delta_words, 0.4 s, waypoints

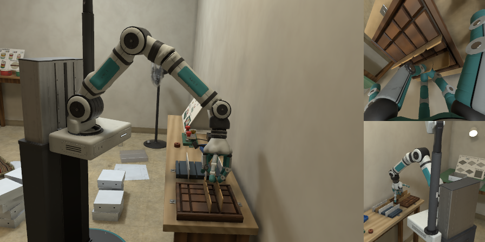R 160 472 932, 1 95 -33, 100 1 3, 2, tips 0 -6 146, 112 -36 129, 6 8 145, -7 9 146, -112 -36 129. Base. Camera 551, 2 27 96, 100 -7 0

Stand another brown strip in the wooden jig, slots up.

R left 1 down 3 tipaway 0 close 2t500507496i500500500m496495496r504495497l500500500 B500500500
